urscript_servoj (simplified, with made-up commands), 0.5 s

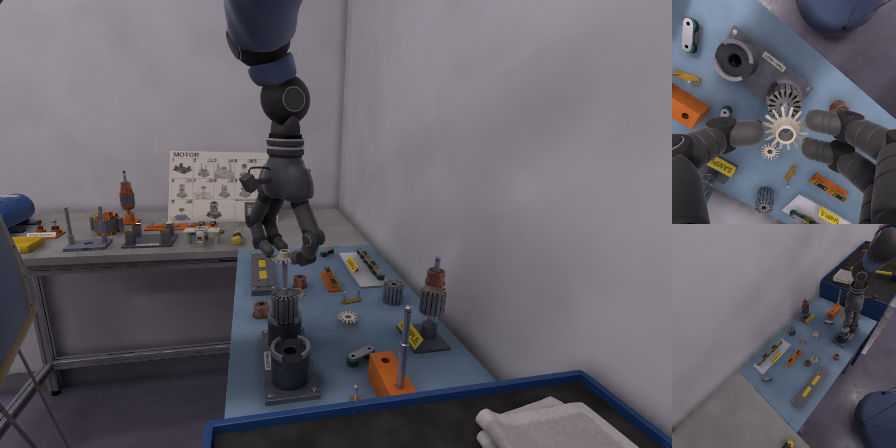R joints 131 35 -116 129 -69 25 73, 581 -135 179, 0 0 -100, -32 95 0, 36, tips 0 -30 158, 15 28 159, -15 28 160. Torso joints 595. Base. Camera 373 -699 417, 46 84 -28, 88 -47 4
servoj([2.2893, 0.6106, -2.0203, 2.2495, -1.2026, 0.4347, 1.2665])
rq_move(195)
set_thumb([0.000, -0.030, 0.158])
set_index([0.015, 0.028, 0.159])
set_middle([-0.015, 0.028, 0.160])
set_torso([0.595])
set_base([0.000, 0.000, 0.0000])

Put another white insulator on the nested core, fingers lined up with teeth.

servoj([2.2164, 0.6006, -2.0583, 2.2648, -1.1659, 0.3347, 1.2823])
rq_move(220)
set_thumb([0.000, -0.028, 0.158])
set_index([0.015, 0.026, 0.159])
set_middle([-0.015, 0.026, 0.159])
set_base([0.000, 0.000, -0.0003])
